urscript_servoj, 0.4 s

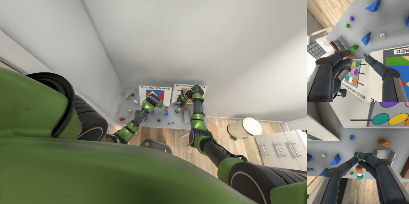R joints -8 18 70 43 -99 82, 530 -78 101, -7 5 -100, 34 -94 -7, 0, tips 0 -8 146, 12 8 147, -12 8 147. L joints -19 -10 110 -11 -78 -86, 445 42 145, 16 -58 -80, 43 77 -47, 33, tips 0 26 146, 12 -25 147, -12 -24 147. Torso joints 813. Base. Camera 93 20 957, 41 14 -90, 32 -95 0
servoj([-0.1332, 0.3145, 1.2206, 0.7494, -1.7294, 1.4260]) # right
rq_move(255) # right
set_thumb([0.000, -0.008, 0.146]) # right
set_index([0.012, 0.008, 0.147]) # right
set_middle([-0.012, 0.008, 0.147]) # right
servoj([-0.3377, -0.1784, 1.9148, -0.1876, -1.3660, -1.4926]) # left
rq_move(189) # left
set_thumb([0.000, 0.026, 0.146]) # left
set_index([0.012, -0.025, 0.147]) # left
set_middle([-0.012, -0.024, 0.147]) # left
set_torso([0.813])
set_base([0.000, 0.000, 0.0000])

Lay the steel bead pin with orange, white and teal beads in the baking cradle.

servoj([-0.2502, 0.2597, 1.3126, 0.3854, -1.8468, 1.0949]) # right
rq_move(254) # right
set_thumb([0.000, -0.003, 0.143]) # right
set_index([0.012, 0.004, 0.145]) # right
set_middle([-0.012, 0.003, 0.145]) # right
rq_move(188) # left
set_middle([-0.012, -0.025, 0.147]) # left
set_base([0.000, 0.000, 0.0001])
